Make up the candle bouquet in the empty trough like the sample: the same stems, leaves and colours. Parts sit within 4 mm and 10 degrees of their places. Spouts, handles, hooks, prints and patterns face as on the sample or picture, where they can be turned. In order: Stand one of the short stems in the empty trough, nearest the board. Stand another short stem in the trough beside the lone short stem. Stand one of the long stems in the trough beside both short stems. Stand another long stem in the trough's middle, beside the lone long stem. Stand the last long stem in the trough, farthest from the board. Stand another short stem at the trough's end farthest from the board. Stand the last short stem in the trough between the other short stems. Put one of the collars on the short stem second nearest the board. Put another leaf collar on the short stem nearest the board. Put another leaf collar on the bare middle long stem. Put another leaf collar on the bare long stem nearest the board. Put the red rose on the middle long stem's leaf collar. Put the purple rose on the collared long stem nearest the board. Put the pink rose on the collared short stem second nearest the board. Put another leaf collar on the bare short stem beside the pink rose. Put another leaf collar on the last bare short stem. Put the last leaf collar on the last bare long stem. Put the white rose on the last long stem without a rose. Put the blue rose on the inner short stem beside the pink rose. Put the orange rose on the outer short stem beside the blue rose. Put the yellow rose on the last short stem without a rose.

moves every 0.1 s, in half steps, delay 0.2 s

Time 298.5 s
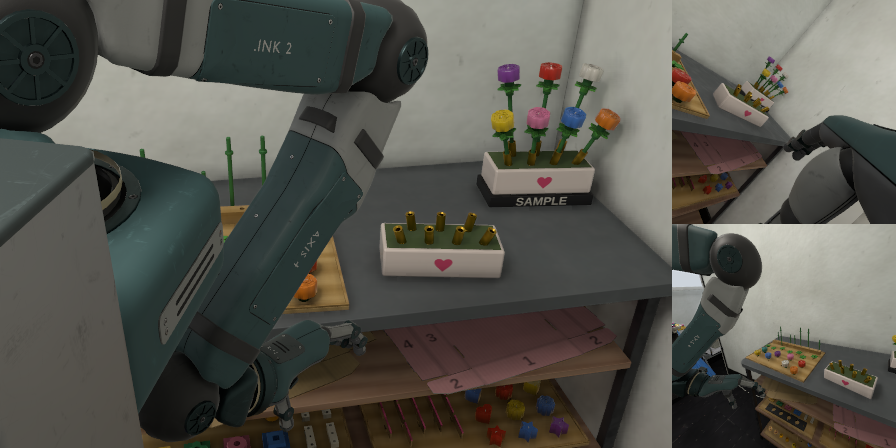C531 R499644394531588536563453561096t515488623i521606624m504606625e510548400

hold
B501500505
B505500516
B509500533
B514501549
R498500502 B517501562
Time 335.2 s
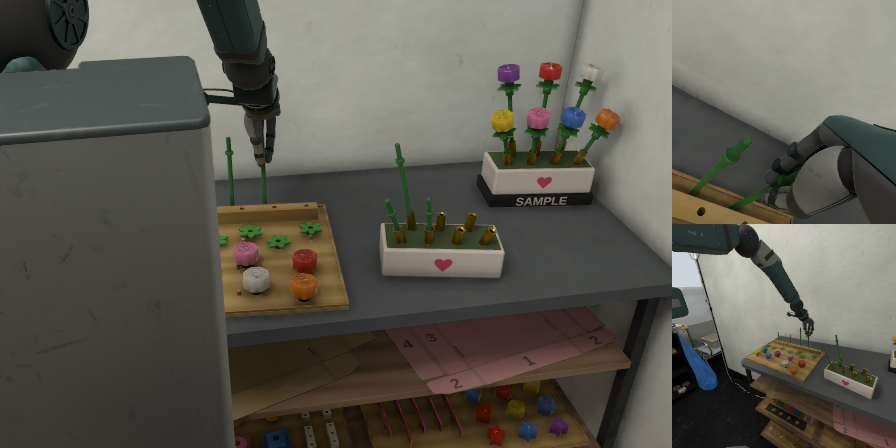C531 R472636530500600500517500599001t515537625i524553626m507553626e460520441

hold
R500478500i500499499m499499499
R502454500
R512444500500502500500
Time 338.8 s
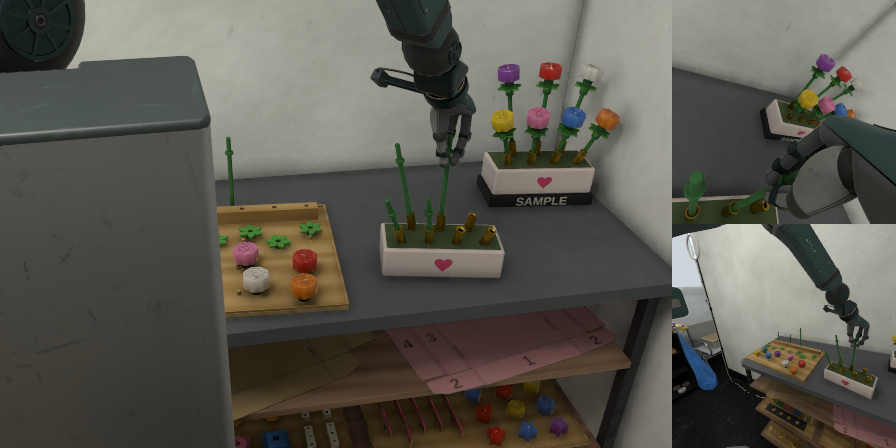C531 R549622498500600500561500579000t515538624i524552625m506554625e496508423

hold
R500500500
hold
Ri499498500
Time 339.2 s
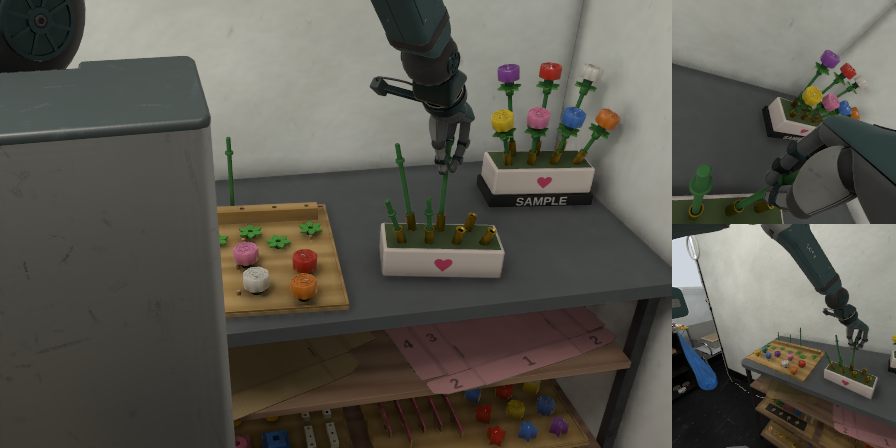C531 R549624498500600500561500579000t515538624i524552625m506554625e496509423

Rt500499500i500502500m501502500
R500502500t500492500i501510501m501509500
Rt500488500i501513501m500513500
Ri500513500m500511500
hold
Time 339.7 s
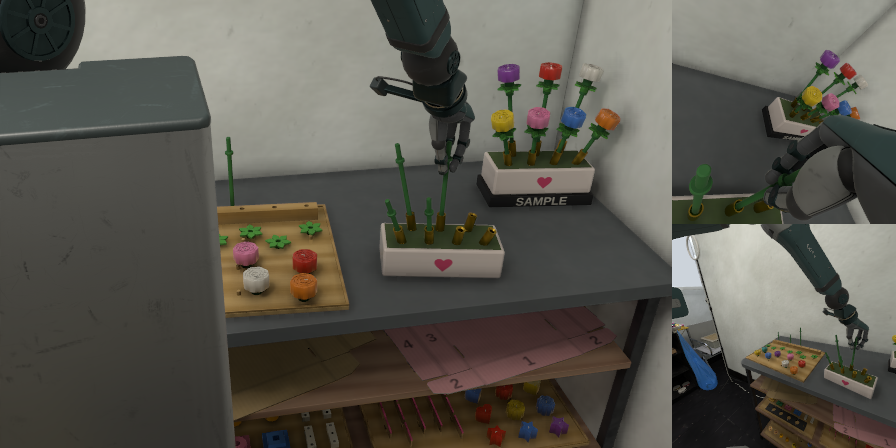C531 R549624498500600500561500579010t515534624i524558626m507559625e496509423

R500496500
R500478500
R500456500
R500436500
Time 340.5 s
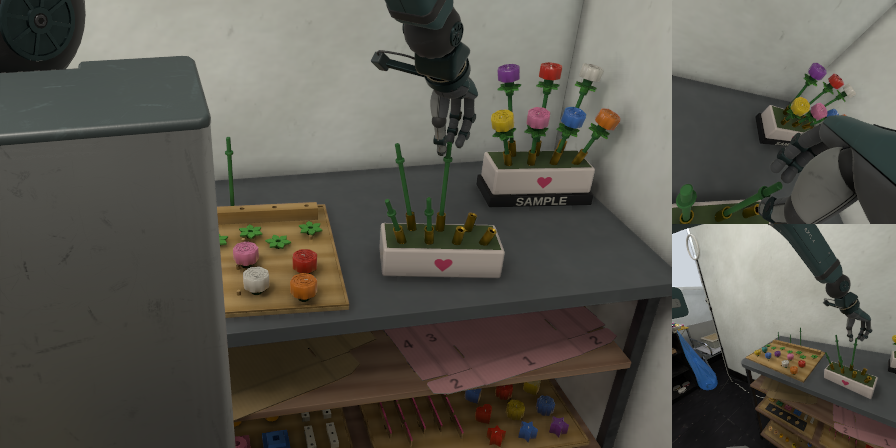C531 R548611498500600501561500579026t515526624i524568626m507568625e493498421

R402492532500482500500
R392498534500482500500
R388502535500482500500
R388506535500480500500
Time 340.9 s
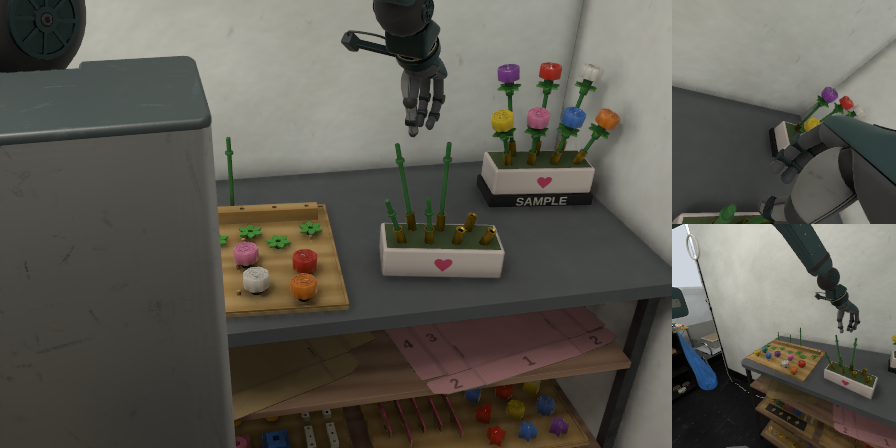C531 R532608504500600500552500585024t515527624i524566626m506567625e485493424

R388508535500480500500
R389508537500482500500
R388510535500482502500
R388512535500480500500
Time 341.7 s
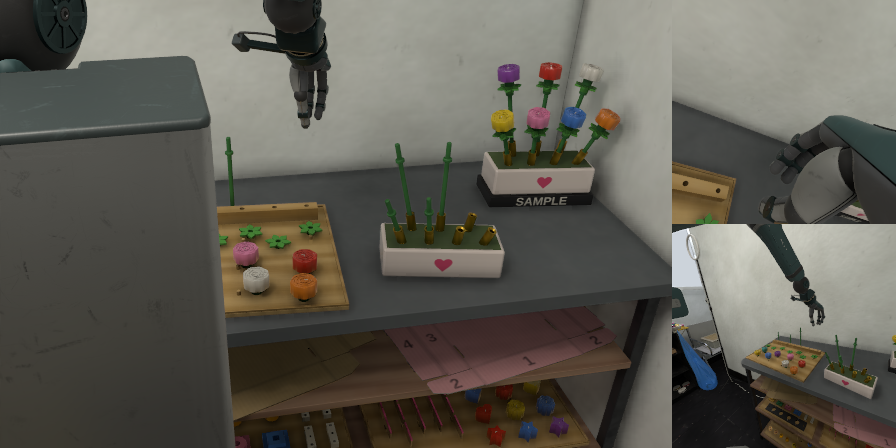C531 R488611518500600500527500596024t515527624i524566626m506567625e466494433

R392520534500482500500
R403524528500484500500
R419526523500486500500
R448526516
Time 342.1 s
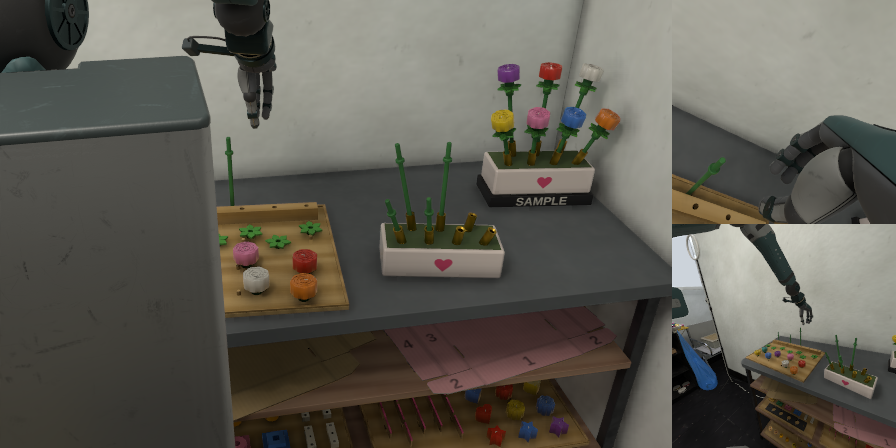C531 R466615525500600500514500599024t515527624i524566626m506567625e456499437

R477522506
R492512501
R498504500500500500500
hold
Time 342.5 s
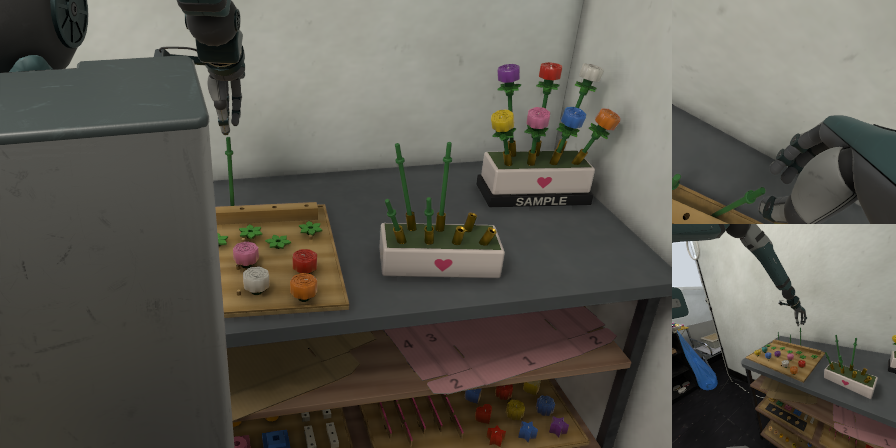C531 R457620528500600500509500600024t515527624i524566626m506567625e453503439

hold
R500520500
R500542500
R500560500
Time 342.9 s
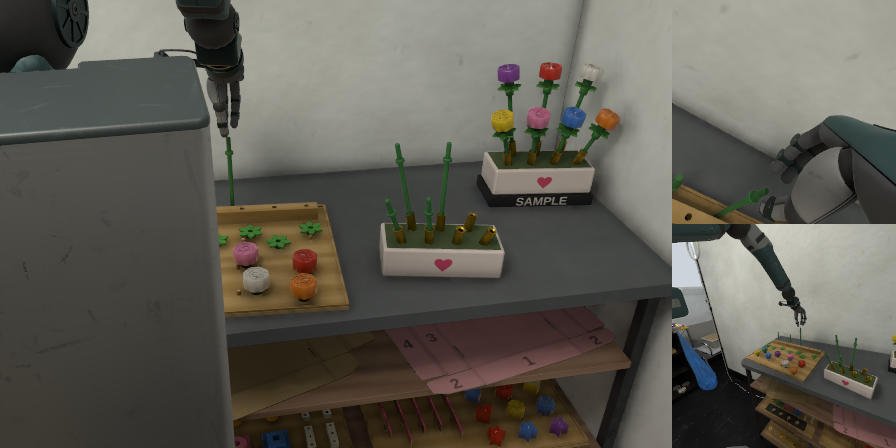C531 R457621528500600500509500600024t515527624i524566626m506567625e453505439

R500566500
R500556500
R500538500502500500500t500505500i500494500m500496500
R500520500
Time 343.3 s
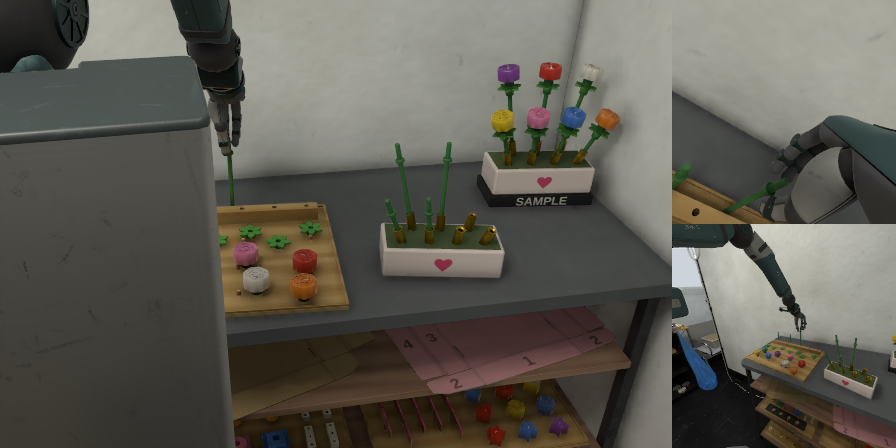C531 R457633528500600499509501600024t515527624i524566626m506567625e453515441

Ri500494500m500495500
R500502500t500504500i500494500m500495500
Rt500504500i500494500m500495500
Rt500504500i499493499m500495500
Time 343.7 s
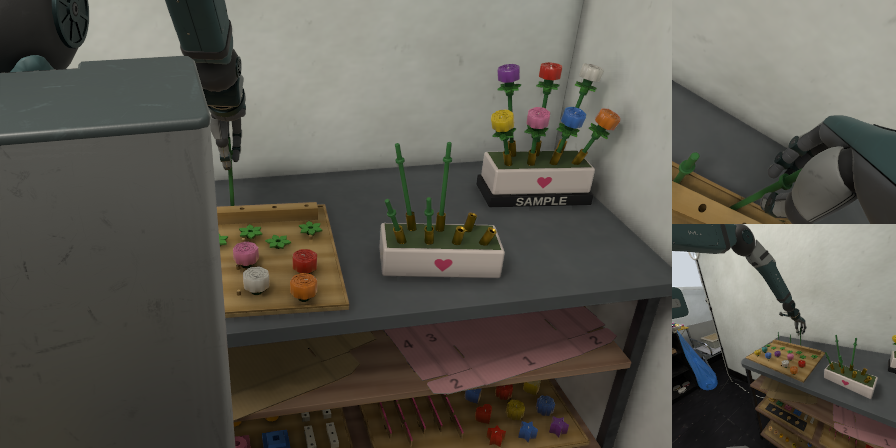C531 R456637528500600500509500600014t515532624i524560626m506562625e453517442

Rt500504500i499494499m500495500
Rt500504500i500496500m500495500
Rt500505500m500495500
Rt500501500m500499500
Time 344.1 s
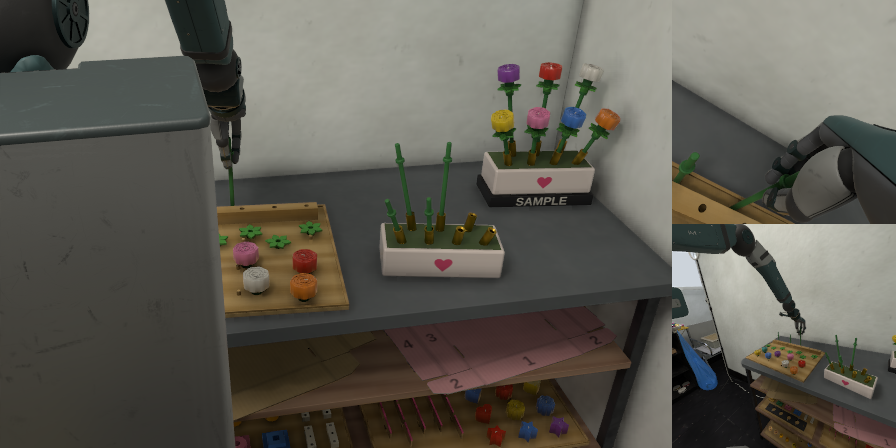C531 R456637528500600500509500600002t515536624i524552625m506556625e453517442

Rt500502499i499499499m500499499
hold
Rt500505499i500498500m500497499
R502496500
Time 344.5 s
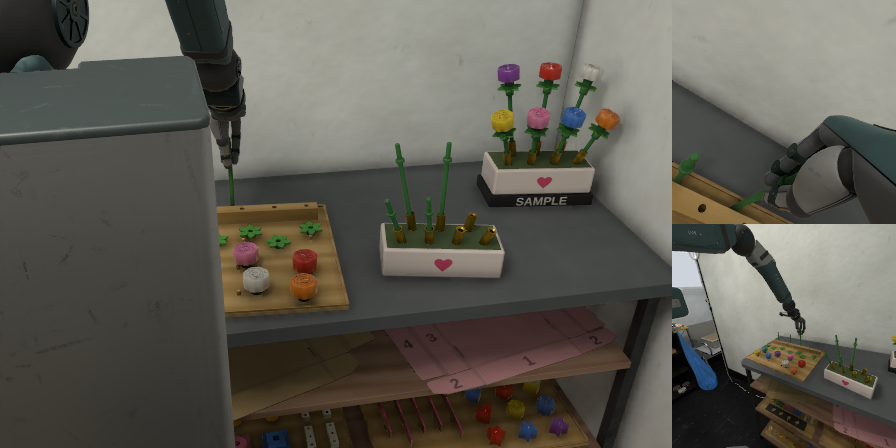C531 R457637528500600500509500600000t516537625i524551625m507555626e453517442

R502478500
R502458500
R508450501500502500500
R524454500498504500500
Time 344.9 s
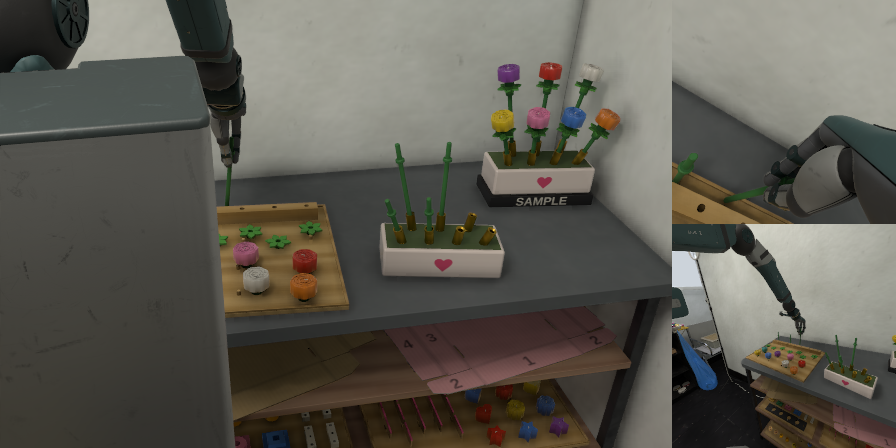C531 R457634528500600500509500600000t516538625i524550626m507554626e453513441

R557460498498512502500
R587468496498518502500
R606472493496522503500
R614476489497524505500
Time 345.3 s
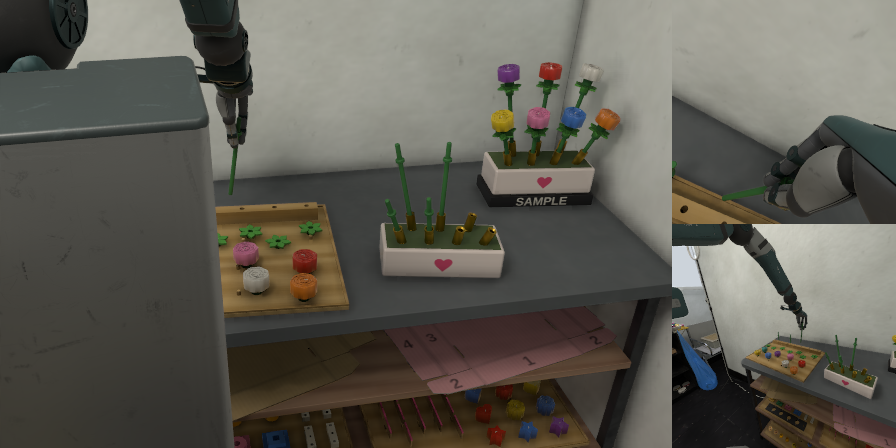C531 R464625528499600500514500599000t516538625i524550626m507554626e458507439

R616478487497524505500
R617482483497524505500
R618482480497526505500
R618484476497526505500
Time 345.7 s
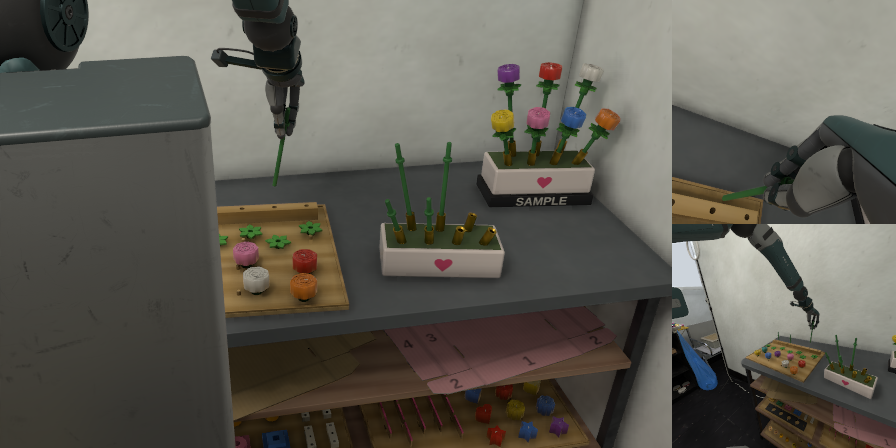C531 R487620525496600498531503595000t516538625i524550626m507554626e469505436

R617484474497526505500
R615484473497526505500
R615486471497526505500
R614488467497526507500
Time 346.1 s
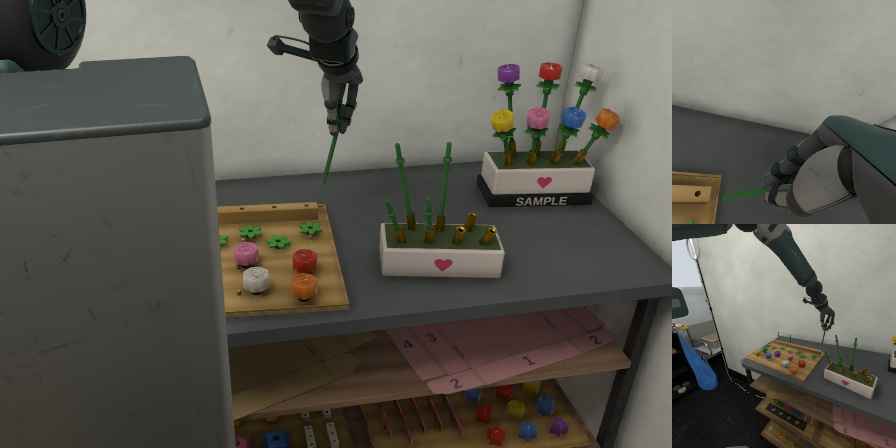C531 R510617520491600497548507588000t516538625i524550626m507554626e479506432

R614488465497524505500
R613488463499524504500
R612490459499524504500
R612492455499524504500
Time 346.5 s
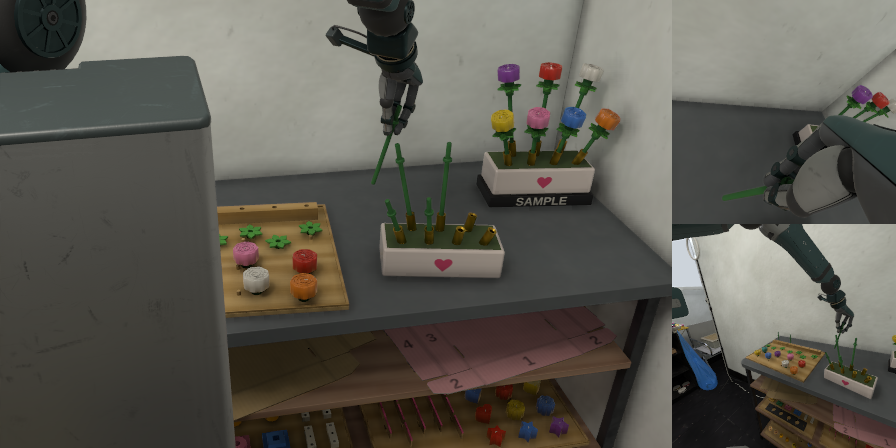C531 R533614514486599497562511578000t516538625i524550626m507554626e489509428

R609494453499524504500
R605498452499522504500
R593502454498520502500
R576508460500516502500
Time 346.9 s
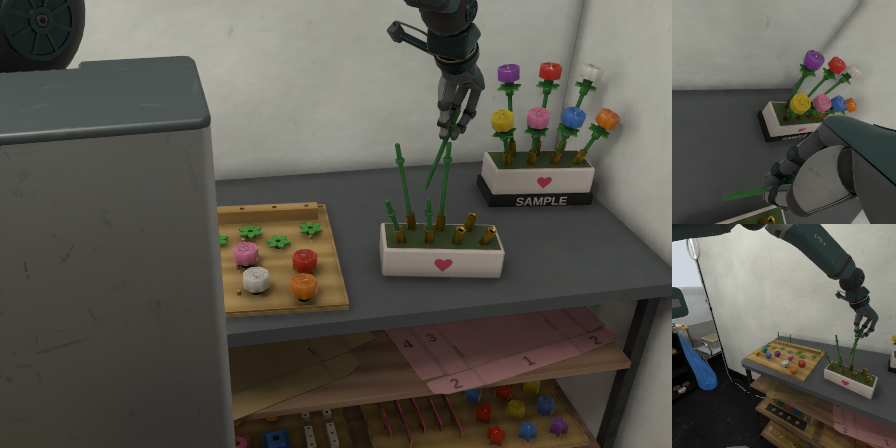C531 R555612505482598499574514566000t516538625i524550626m507554626e499515423

R544516474
R516518489500504500500
R503514495
hold
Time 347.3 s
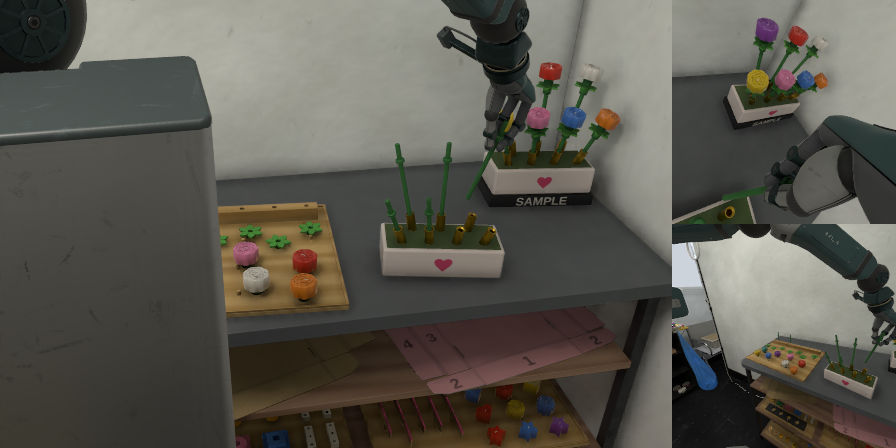C531 R568615498481598500580515558000t516538625i524550626m507554626e503520420

hold
hold
R498500502498494498500
R498500502493486495500
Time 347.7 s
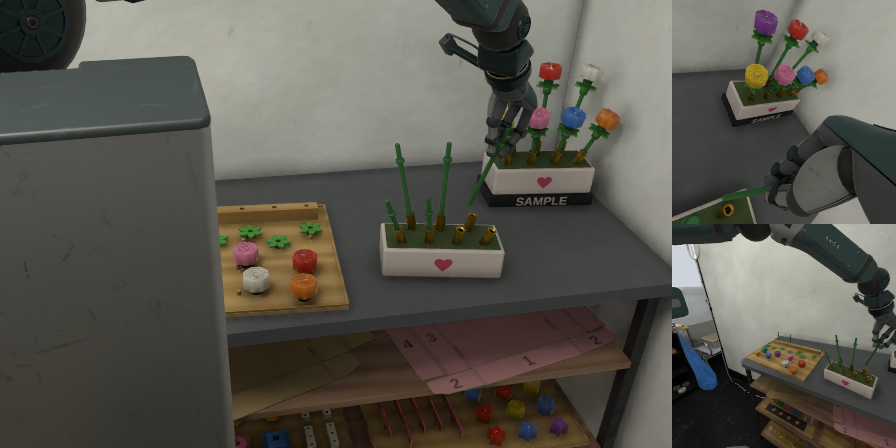C531 R568616498481598500580515558000t516538625i524550626m507554626e504521420

R498500502491482496500
R498500502491480494500
R499500504491480494500
R499498504491480496500
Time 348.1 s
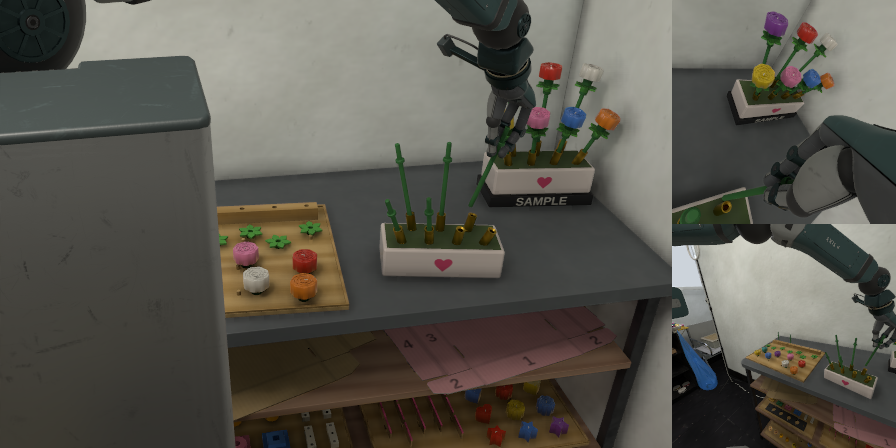C531 R568616498483598494575516565000t516538625i524550626m507554626e503523420

R498500502493484497500
R498500500495490497500
hold
hold
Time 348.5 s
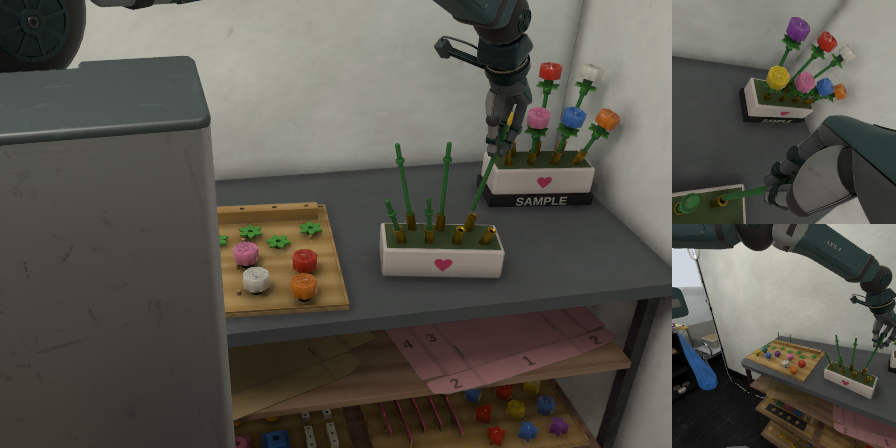C531 R568616498488598487566518573000t516538625i524550626m507554626e503526421

R500498502500500500500
hold
R500500500
hold
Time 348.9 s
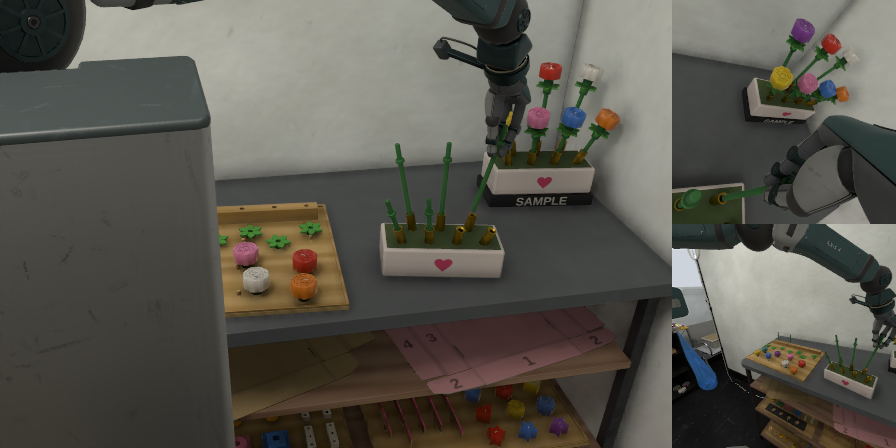C531 R568616498488598486565518573000t516538625i524550626m507554626e503526421

hold
R498504498502498498500
R496508499502496498500
R496510499
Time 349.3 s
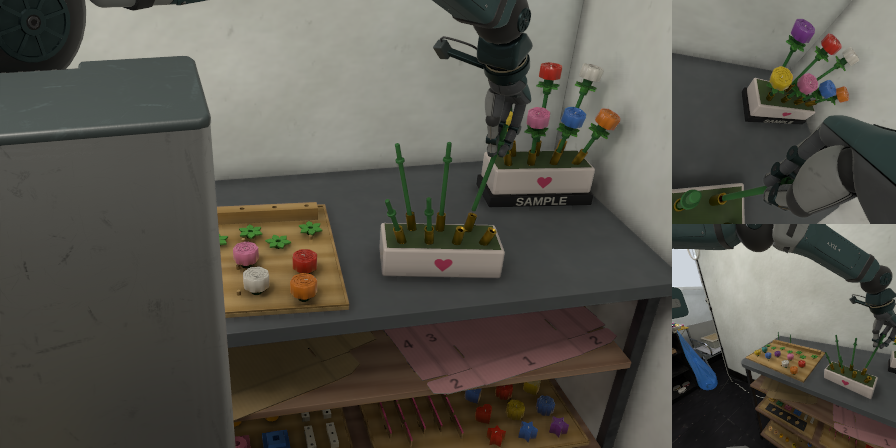C531 R568616498489598487565517574000t516538625i524550626m507554626e503526421

R498510500
R498512500
R498514500
R496520499
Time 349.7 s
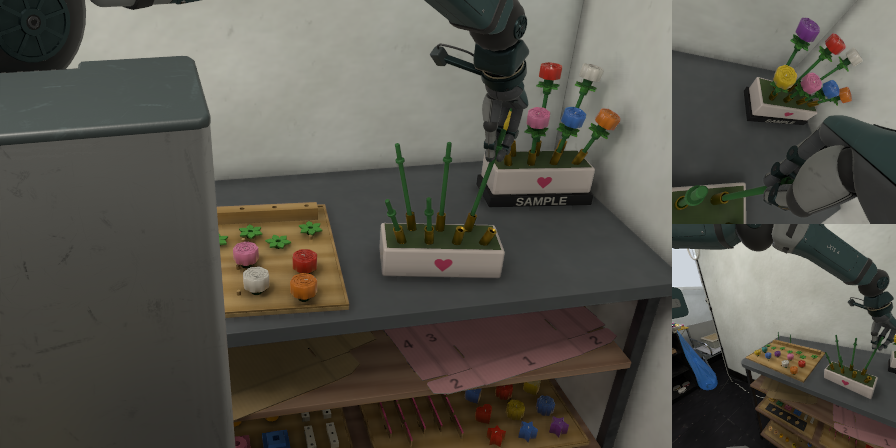C531 R568618498490599487565517575000t516538625i524550626m507554626e503526421

R494526499
R494524501
R496518501
hold
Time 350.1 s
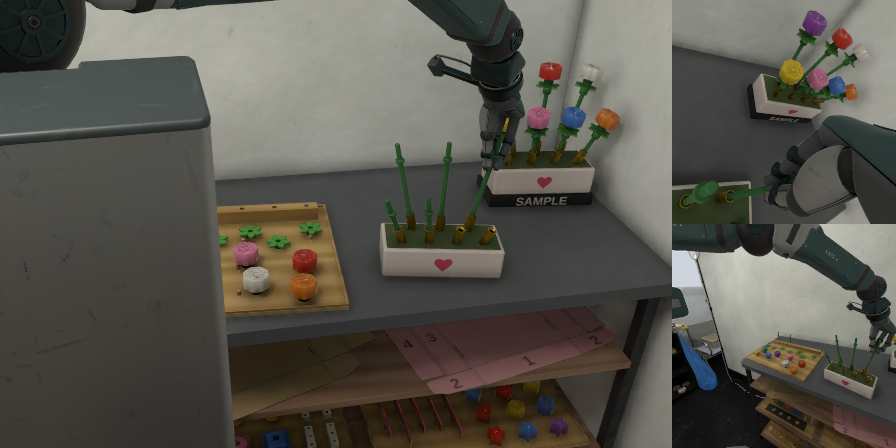C531 R567623498490599487564517575000t516538625i524550626m507554626e503529421

hold
hold
R500500500
hold
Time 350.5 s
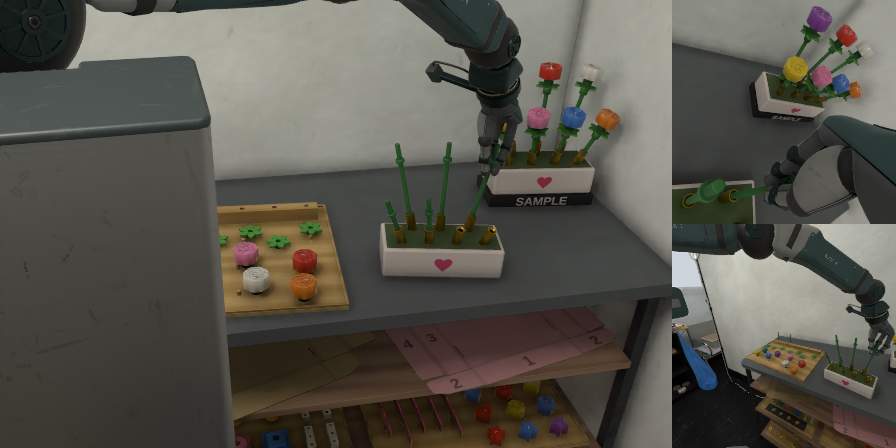C531 R566624498490599487564517575000t516538625i524550626m507554626e503530421

hold
hold
hold
R500500500t499503499i499500500
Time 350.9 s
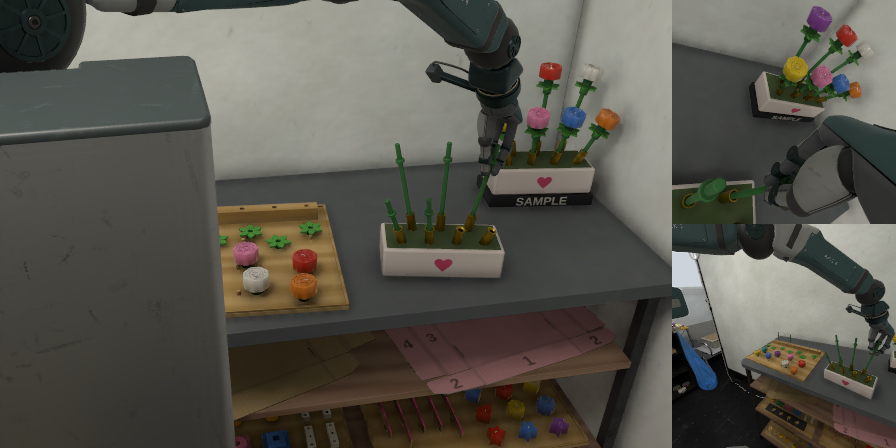C531 R566624498490599487564517575000t516538625i524550626m507554626e503530421

R500502500t500501500i499500500m500499500
Rt500499500i500501500m500501500
Rt500496500i501506501m500504500
Rt500495499i501507500m500506499
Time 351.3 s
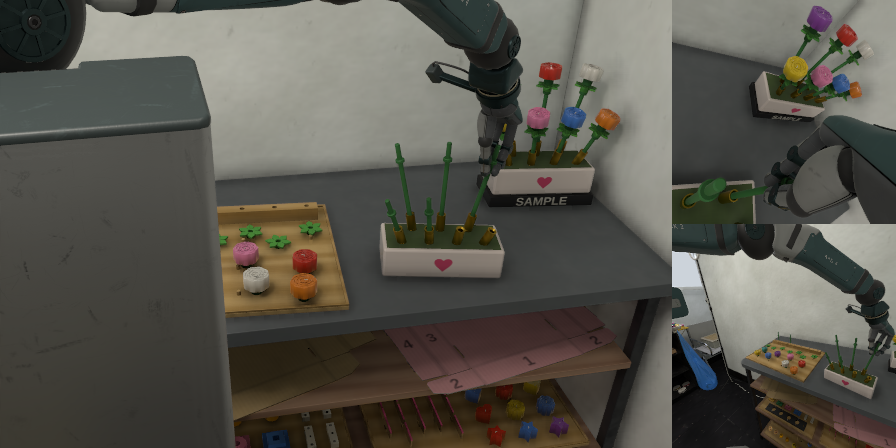C531 R566625498490599487564517575000t516537625i523550626m507555626e503531421

R500496500t500486499i501521499m500515499
R504476499t500490499i500516499m500511499
R508454501t500494500m500506500
R510434500500500500500
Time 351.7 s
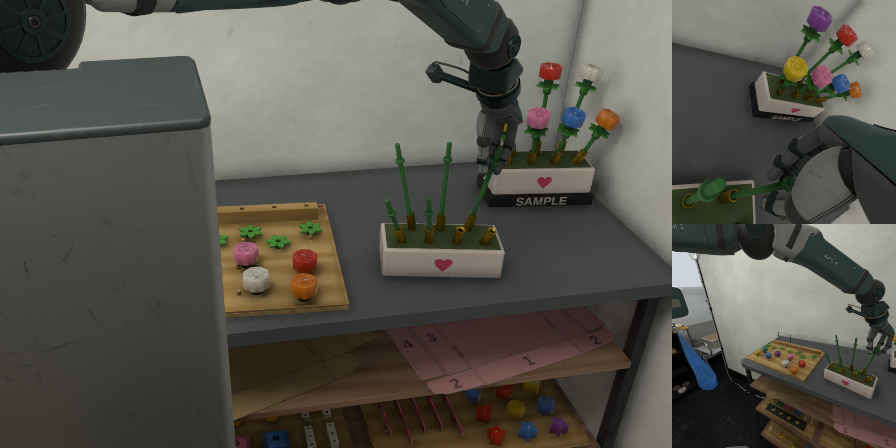C531 R567623498490599487564517575025t516526624i524565625m507568625e503529421

R507428503t500502500m499500500
R480440514500496500500i500498500m499498500
R445462524502492500500m500498500
R413484534502486498500
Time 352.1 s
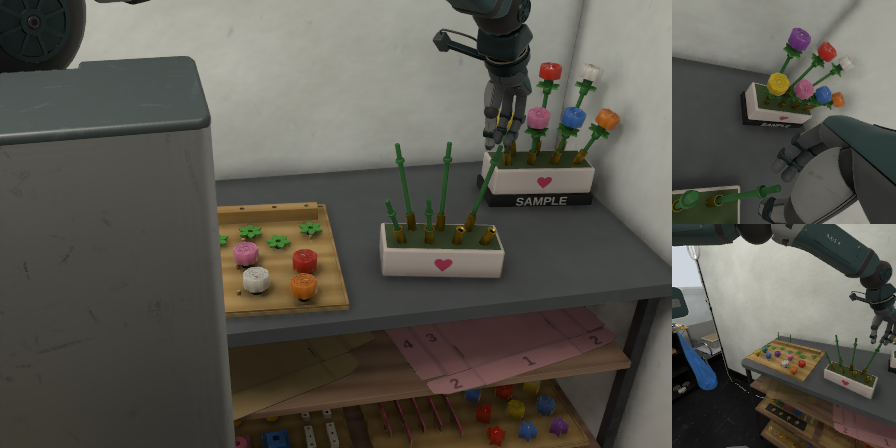C531 R567610499490599487564516575026t516527624i524568625m506568625e502519421

R395496538502484498500
R387508537502484500500
R386512535504484499500
R386516533504482497500
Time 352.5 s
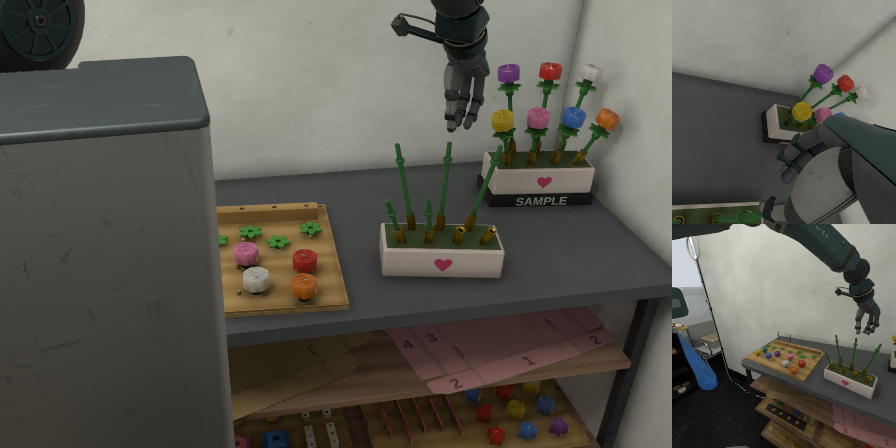C531 R547608506493599488556514582024t516527624i524566625m507567625e494508425

R384516533504482497500
R383520530504482499500
R383520528504482499500
R385522525504482499500
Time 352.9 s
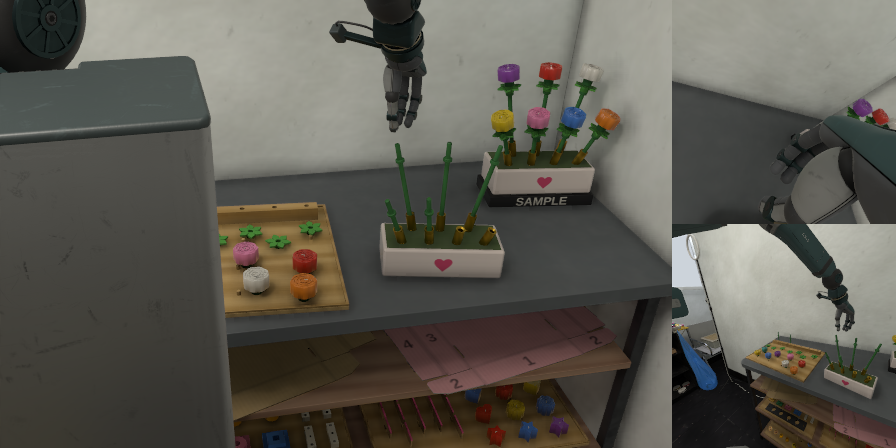C531 R524612513496599490545511589024t516527624i524566625m507567625e484503429

R385522525504482499500
R384522521504482499500
R382524520504482499500
R383524517506482499500
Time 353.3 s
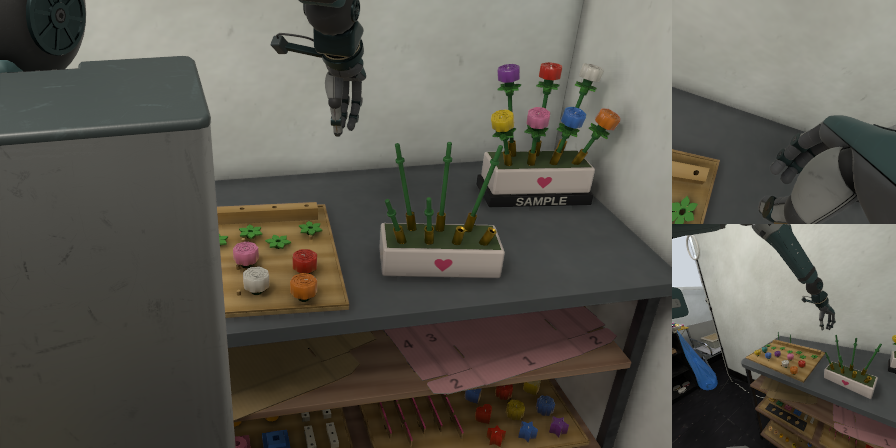C531 R501616518498600492533508594024t516527624i524566625m507567625e474502433

R383526517506482499500
R383528515504482499500
R381528514504482499500
R382530510504482501500
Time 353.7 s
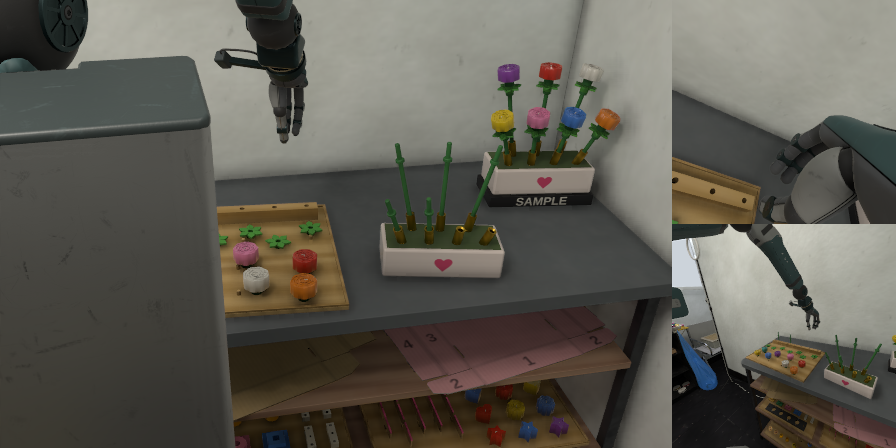C531 R478622522500600496520504598024t516527624i524566625m507567625e463503437

R381530508504482501500
R383532507504480499500
R387534505504480499500
R397534503502484502500
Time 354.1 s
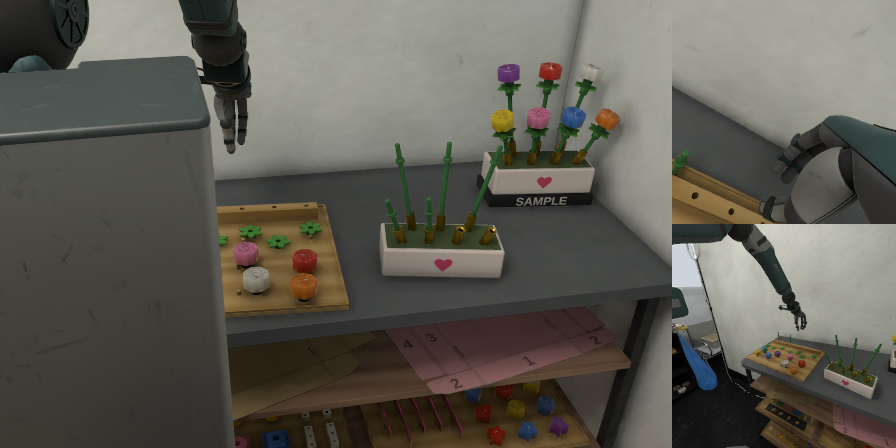C531 R454628524500600498507502600024t516527624i524566625m507567625e452507440

R413534500502486502500
R445530498
R473524497
R490512500
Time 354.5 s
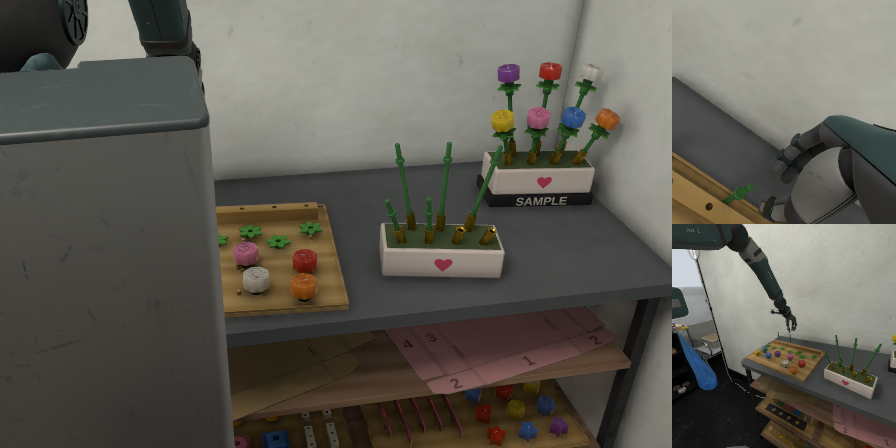C531 R437635524500600500497500600024t516527624i524566625m507567625e443513441

R496504501500498500500
hold
R500500500500500500500
R502502500
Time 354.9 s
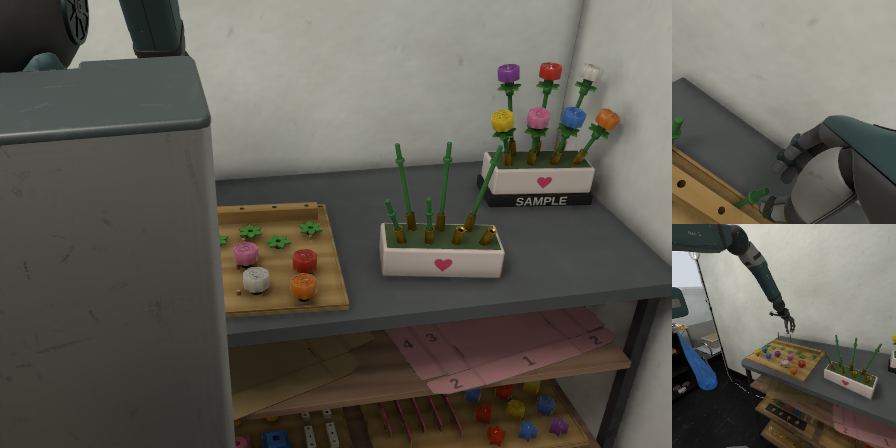C531 R435637525500600500496500600024t516527624i524566625m507567625e442515442

R502520500
R502540500
R500558500
R500564502
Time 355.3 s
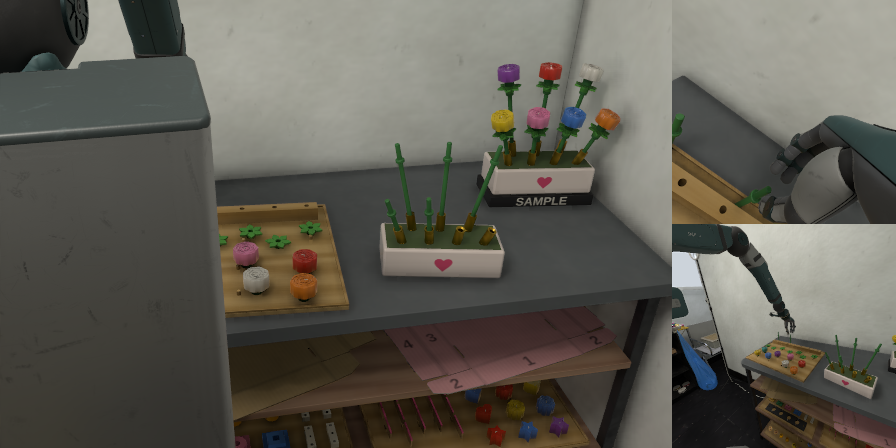C531 R436641524500600500496500600024t516527624i524566625m507567625e443518442

R500556500
R502540500t500503500i500495500m500495500
R502520500
R500508500t500503500i500495500m500495500
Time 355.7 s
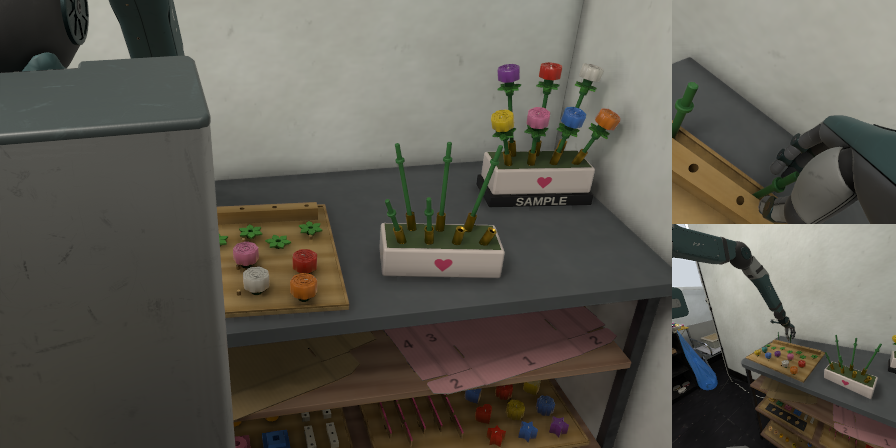C531 R436652525500600500496500600022t516528624i524565625m507565625e442529443

Rt499503500i500495500m500495500
Rt499503500i500495500m500495500
Rt500503500i500495500m500495500
Rt500504500i500495500m500495500
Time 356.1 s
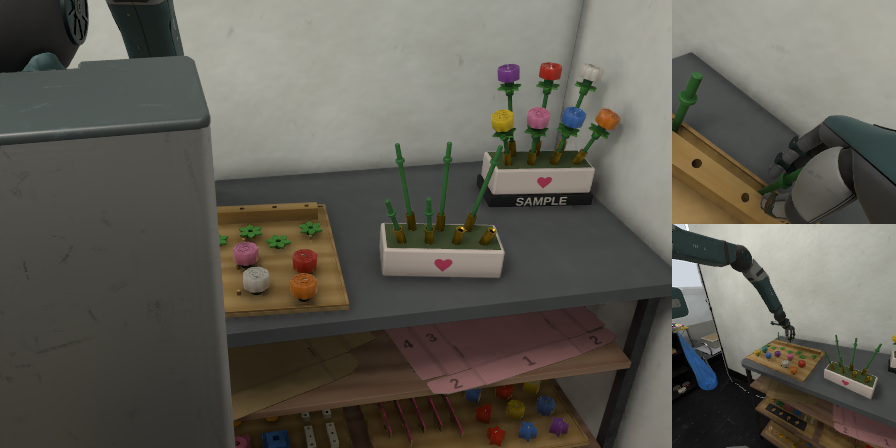C531 R436653525500600500496500600012t515532624i524558625m507559625e442530443

Ri500495500m500495500
Rt500504501i500495500m500495500
Rt500504501
Rt500501500m500499500
